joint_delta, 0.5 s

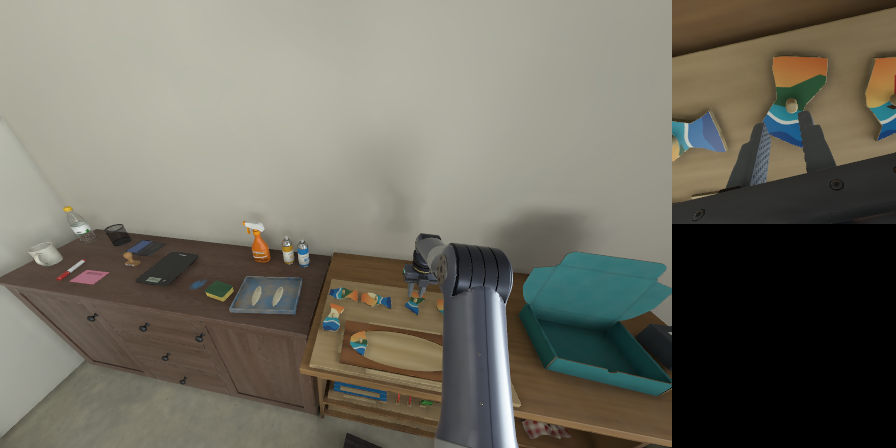R joints 1 58 55 0 68 -7, 651 -12 75, -1 1 -100, 10 -99 -1, 29. Torso joints 534. Base. Camera 30 170 732, 84 16 -52, 19 -98 0

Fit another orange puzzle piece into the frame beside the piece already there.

R507517481496496500500 B500500500
